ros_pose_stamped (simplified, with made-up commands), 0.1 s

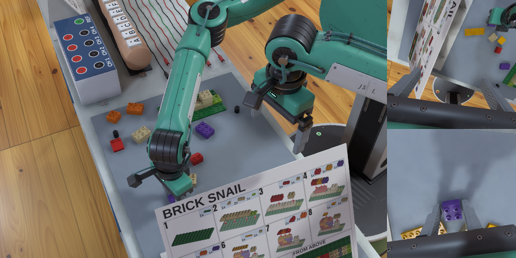R 756 -18 31, -1 0 -100, 4 -100 0, 39. L 601 149 347, 1 0 -100, 0 -100 0, 110. Base. Camera 1057 545 1020, -36 -55 -75, -81 58 -3
right_pose: {position: {x: 0.7556, y: -0.0176, z: 0.0311}, orientation: {x: -1.000, y: -0.022, z: 0.004, w: 0.002}}
right_gripper: {position: 0.0388}
left_pose: {position: {x: 0.6013, y: 0.1495, z: 0.3470}, orientation: {x: 1.000, y: 0.000, z: 0.003, w: 0.001}}
left_gripper: {position: 0.1100}
base: {forward: 0.0000, left: 0.0000, turn_left: 0.000}

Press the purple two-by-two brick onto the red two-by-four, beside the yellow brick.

right_pose: {position: {x: 0.7563, y: -0.0176, z: 0.0320}, orientation: {x: -1.000, y: -0.022, z: 0.004, w: 0.001}}
right_gripper: {position: 0.0000}
left_pose: {position: {x: 0.6013, y: 0.1493, z: 0.3470}, orientation: {x: 1.000, y: 0.000, z: 0.003, w: 0.000}}
base: {forward: 0.0000, left: 0.0002, turn_left: 0.000}
